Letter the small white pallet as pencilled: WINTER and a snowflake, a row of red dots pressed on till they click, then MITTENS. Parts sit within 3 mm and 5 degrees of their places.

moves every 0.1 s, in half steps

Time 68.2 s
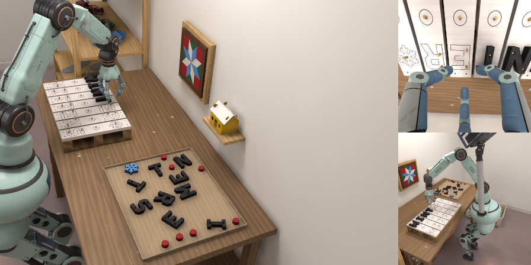C536 R424735632501600499503501600051t500466647i529517646m471517647e393621571

R558496390500492500500
R558500390500492500500
R558502390498492500500
R558502390498490500500
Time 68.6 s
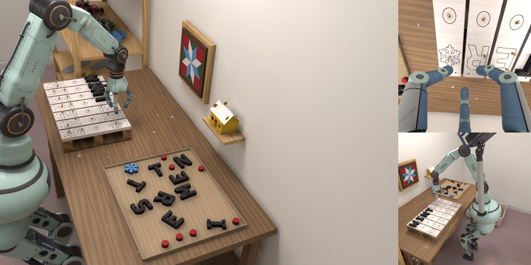C536 R437735607501600499497501600051t500466647i529517646m471517647e395615558

R558500390498490500500
R556502391498490500500
R555506393500488500500
R558508390500488500500
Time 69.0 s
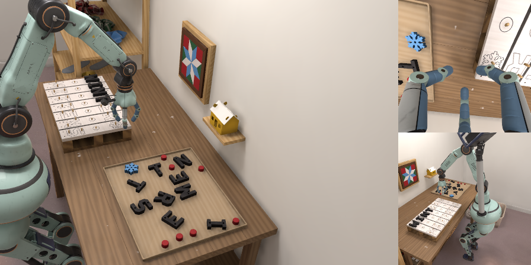C536 R450736583501600500488500599051t500466647i529517646m471517647e396613548

R560512390498488500500
R560516392498488500500
R558518392498490500500
R558518392498490498500
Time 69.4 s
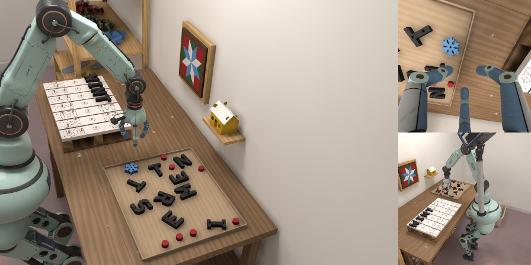C536 R462739559500600500480500598051t500466647i529517646m471517647e402614542

R558520390498488498500
R560520392498488500500
R560520392500488500500
R560520392500490500500
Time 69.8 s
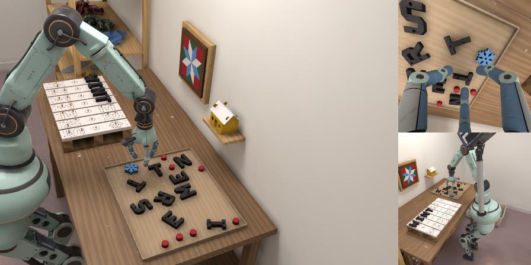C536 R475743535500600501471499596051t500466647i529517646m471517647e411618535

R560520390498490500500
R560520390498490500500
R560520390498490500500
R558520392498490500500
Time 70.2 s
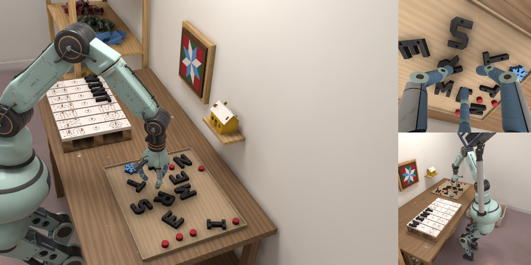C536 R487747510499600500464499593051t500466647i529517646m471517647e422625525

R558522392498492498500
R559524394498492498500
R553526403498492500500
R544528417
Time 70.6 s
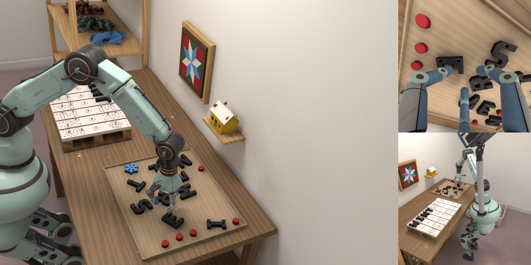C536 R499753488499600500458500591051t500466647i529517646m471517647e432637513

R533526441500498498500
R519524469500498498500
R507518487
hold
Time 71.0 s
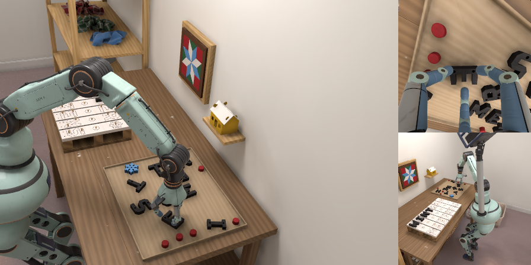C536 R502757481500600501457499590051t500466647i529517646m471517647e436644508

hold
hold
R502500500
Rt500494500i505503500m495503500
R502506500500498500500
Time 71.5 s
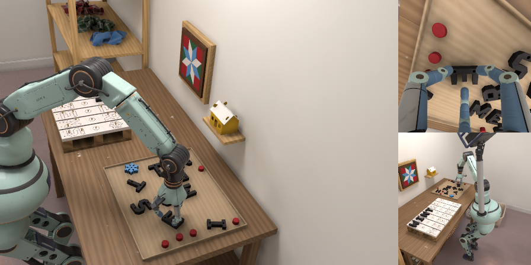C536 R502757481500600500457500590053t500465647i530517646m470517647e436644508

R502510500
R502512500
R502514500
R500520500
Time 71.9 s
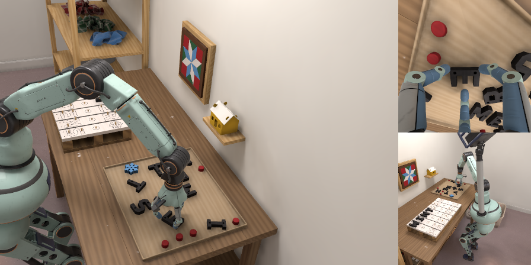C536 R503760482500600500456500590063t500461647i534519646m466520647e438645508

R500524500
R500518500
R500512500
hold
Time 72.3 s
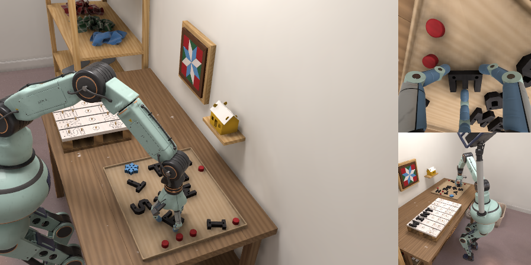C536 R503764481500600500456500590063t500460647i534519646m466520647e439647507

hold
R500502500
hold
R500500500t500505500i496498500m504497500
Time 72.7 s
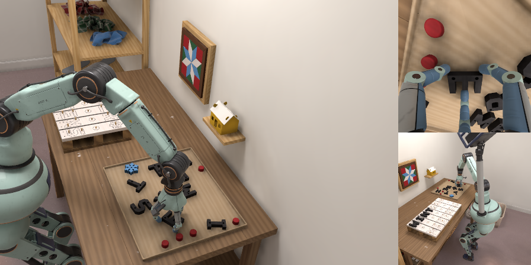C536 R503764482500600500456500590063t500460647i534519646m466520647e439648507

hold
Rt500505500i496498500m505497500
Rt500505500i496498500m505498500
Rt500505500i496498500m505498500
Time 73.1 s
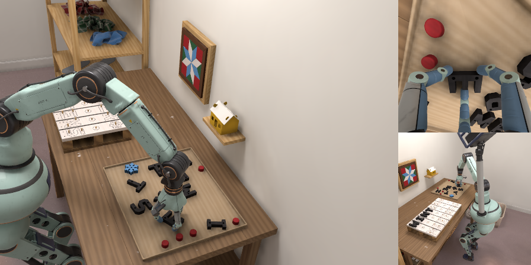C536 R503764482500600500456500590052t500466647i530517646m470517647e439648507

Rt500503500i496498500m501500500
Rt500499500i496498500
Ri495498500
Ri495498500
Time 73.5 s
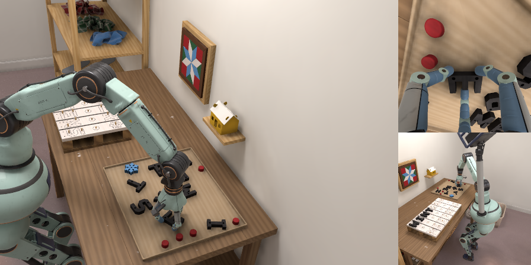C536 R503764482500600500456500590050t500467647i527515647m470518647e439648507

Rt500501500i499500500
Rt500505498i496498498m506496498
Rt500509498i492496497m511494497
Rt500510497i489494496m514492496
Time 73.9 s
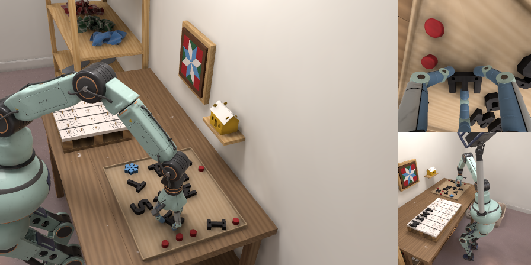C536 R503764482500600500456500590045t500470646i525513646m470517647e439648507

Rm513493496
Ri491499497m515491495
Ri492501498m513492496
Ri492502498
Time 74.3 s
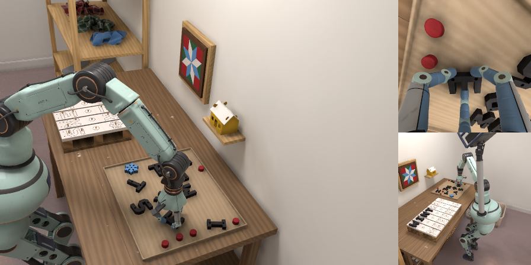C536 R503764482500600500456500590040t500474645i522509645m470517647e439648507

Ri492503498m513491495
hold
hold
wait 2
R500498500i492503498
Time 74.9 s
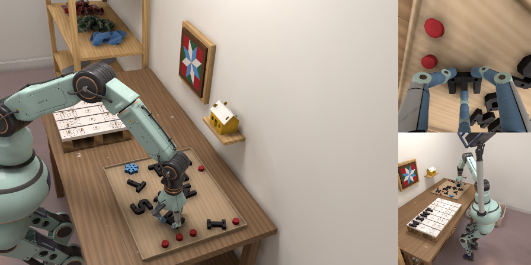C536 R503764482500600500456500590040t500474645i521510645m469517647e439648507

R500488500
R500476502
R494460509500504500500i493498498m515492496
R487448522500510500500
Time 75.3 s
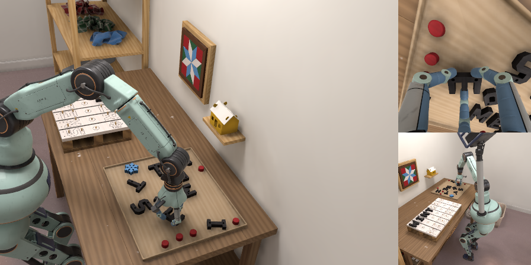C536 R502759482500600500458500591040t500474645i521510645m469517647e437644508

R471450549500518500500
R457460577500524502500
R447468597500530502500
R442476602500534502500
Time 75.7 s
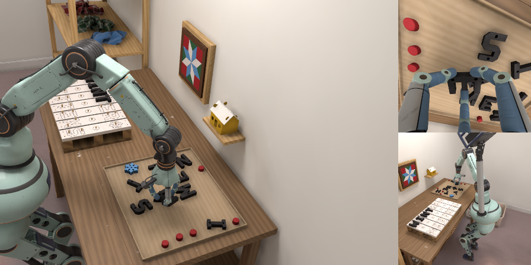C536 R494750498500600500474500597039t500474645i521508645m470517647e429632518

R439480606500538500500t500505499i492501498
R438482608500540500500
R441482606502542502500
R441482606502544502500
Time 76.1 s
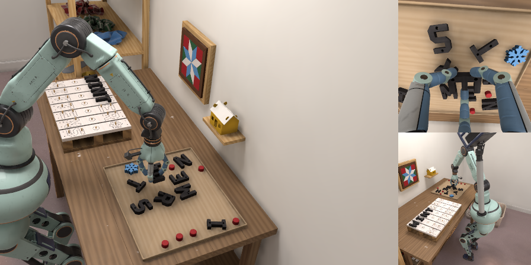C536 R481745521500600499505501600039t500475645i521508645m470517647e418622529

R439482606502546502500
R438482608502548500500i492502497m513491495
R440482608502550500500
R440482608502550502500
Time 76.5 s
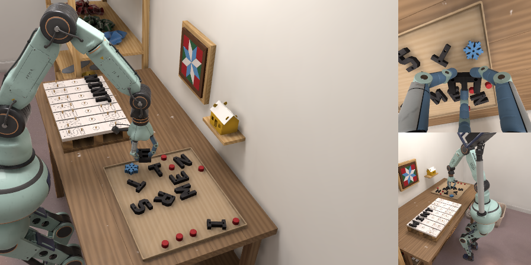C536 R467741545501600499540500592039t500475645i520508644m469517647e407615538

R439482606502548502500
R438482608502550502500i493503498
R440482608502550500500
R443484606502548500500
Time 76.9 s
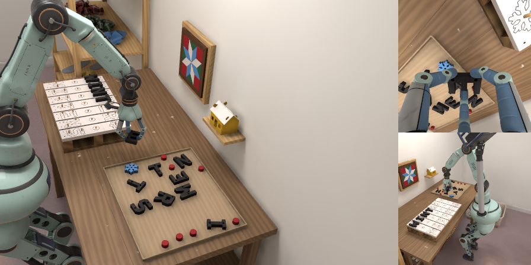C536 R454737569501600499571500571039t500475645i520509644m469517647e398612543

R440488610502548502500
R440492610502546502500
R440496612502546500500
R440498612502546500500
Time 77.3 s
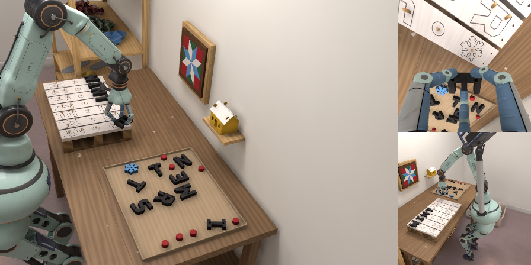C536 R440735592501600499591500542039t500475645i520509644m469517647e394612550

R440500612502542502500
R440502610502540502500
R440502608502536500500
R441506606500534500500
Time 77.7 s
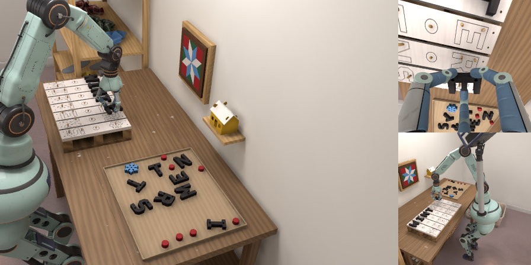C536 R427735616500600499599500512039t500475645i520509644m469517647e393615560

R450516594500528500500
R462522576502520500500
R478524544502512502500
R490522518502508502500
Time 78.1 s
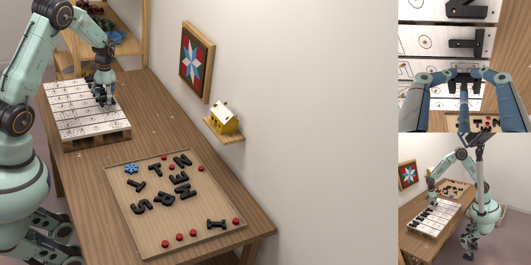C536 R418739632500600499600500496039t500475645i520509644m469517647e392621571

R497514505
Ri493503499m515492495
hold
hold
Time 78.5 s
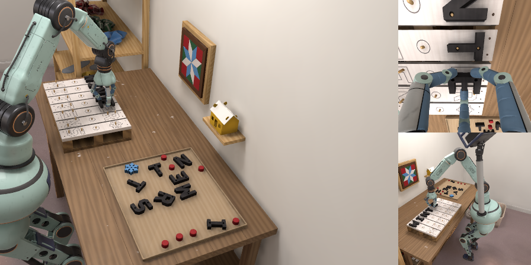C536 R418741633499600499600500494039t500476645i520510645m469517647e393622572

R502504502498500498500
R501508504493500496500
R501508504492500498500
R500510502
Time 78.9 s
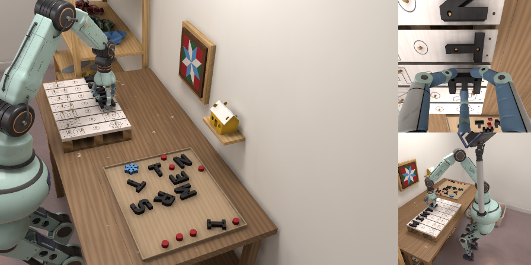C536 R418743634501600496600499494039t500476645i520510645m469517647e393623574

R500510500498500500500
R500508500
R500510500
R502510500
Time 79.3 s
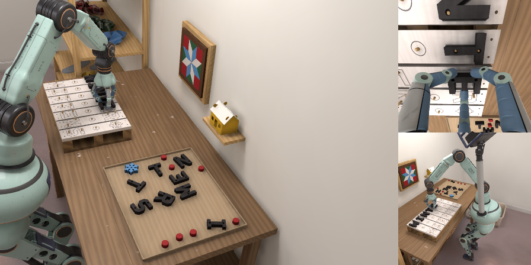C536 R418745634501600495600499494039t500476645i520510645m469517647e393624576

R502510500
R500510500
hold
hold
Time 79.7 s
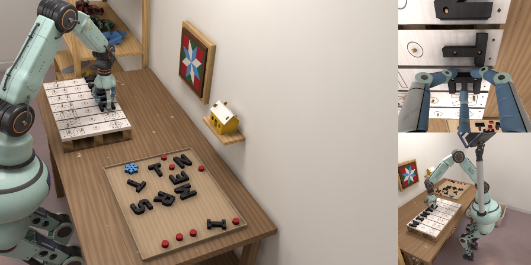C536 R418746634501600495600499494039t500476645i520510645m469517647e394625577

hold
R502502500t500501499i496502499m508496498
Rt500499500i499500500m500499500
Rt500498500i502501500m498501500
Rt500496500i504503500m497502500
Rt500488501i513509501m492506500
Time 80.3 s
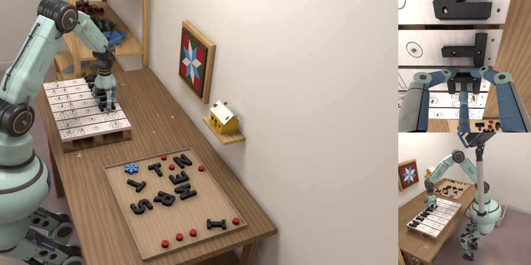C536 R418747634501600495600499494044t500473645i522510645m466518647e394625577

Rt500484501i516512501m493506499
Rt500489501i515511501m498502499
Rt500496500i511508501m503499499
Ri508505501m504498500
